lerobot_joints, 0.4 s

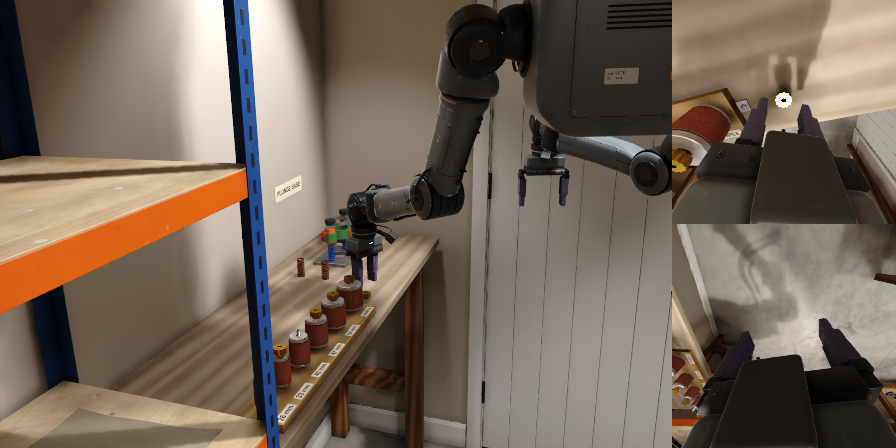R joints 30 -12 -31 74 22 -106 11, 535 8 255, 0 0 -100, 0 -100 0, 94. L joints 19 8 27 60 11 -80 11, 472 480 56, 0 0 -100, 76 -65 0, 45. Torso joints 688. Base. Camera -1108 375 668, 96 11 -27, 10 -99 -4
{"right_j1.pos": 29.7, "right_j2.pos": -11.7, "right_j3.pos": -31.0, "right_j4.pos": 73.9, "right_j5.pos": 21.8, "right_j6.pos": -106.3, "right_j7.pos": 11.5, "right_grip.pos": 100, "left_j1.pos": 18.5, "left_j2.pos": 7.6, "left_j3.pos": 27.4, "left_j4.pos": 59.5, "left_j5.pos": 10.7, "left_j6.pos": -79.5, "left_j7.pos": 10.6, "left_grip.pos": 48, "t1.pos": 687.7, "forward.pos": 0.0, "left.pos": 0.0, "turn_left.pos": 0.0}

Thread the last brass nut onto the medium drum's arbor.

{"right_j1.pos": 29.7, "right_j2.pos": -11.7, "right_j3.pos": -31.0, "right_j4.pos": 74.0, "right_j5.pos": 21.8, "right_j6.pos": -106.3, "right_j7.pos": 11.5, "right_grip.pos": 100, "left_j1.pos": 21.5, "left_j2.pos": 8.7, "left_j3.pos": 28.7, "left_j4.pos": 48.2, "left_j5.pos": 9.2, "left_j6.pos": -71.2, "left_j7.pos": 11.0, "left_grip.pos": 48, "t1.pos": 687.7, "forward.pos": 0.0, "left.pos": 0.0, "turn_left.pos": 0.0}
